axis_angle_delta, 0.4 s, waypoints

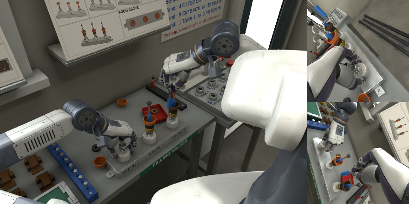R 534 48 1053, 24 6 -97, 20 97 11, 0, tips 15 41 124, 24 51 125, 6 53 125, -10 42 60, -21 40 54. L 457 210 866, -1 0 -100, -48 88 0, 36, tips 16 -21 124, 24 -71 125, 6 -72 125, -11 -43 56, -22 -42 51. Base. Camera -88 152 1484, 79 -6 -61, -8 -100 0

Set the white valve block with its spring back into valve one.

right position: 0.0 0.0 0.0; thumb: 0.1 0.4 -0.1; index: -0.1 -0.2 -0.1; middle: 0.0 -0.2 -0.1; ring: 0.0 0.0 -0.1; little: 0.0 0.0 0.0
left position: 0.0 0.0 -0.2; gripper: 4.5; thumb: 0.0 0.5 0.0; index: 0.0 -0.5 0.0; middle: 0.0 -0.5 0.0; ring: 0.0 0.0 0.0; little: 0.1 0.1 0.0
base: 0.0 0.0 0.0
